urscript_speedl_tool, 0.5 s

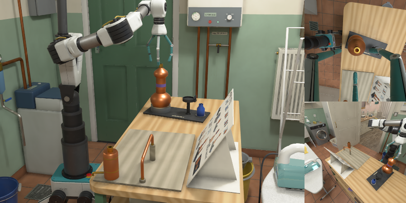R 36 391 1818, 0 100 0, 81 0 -59, 104, tips 0 -58 199, 50 29 199, -51 30 200. Base. Camera 1522, 0 33 95, 100 1 0

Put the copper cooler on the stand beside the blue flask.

speedl(in_tool([-0.224, 0.087, 0.037, 0.00, 0.00, 0.21]), a=5)
rq_move(103)
set_thumb([0.000, 0.000, 0.000])
set_index([0.000, 0.000, 0.000])
set_middle([0.000, 0.000, 0.000])
set_base([0.000, 0.000, 0.000])
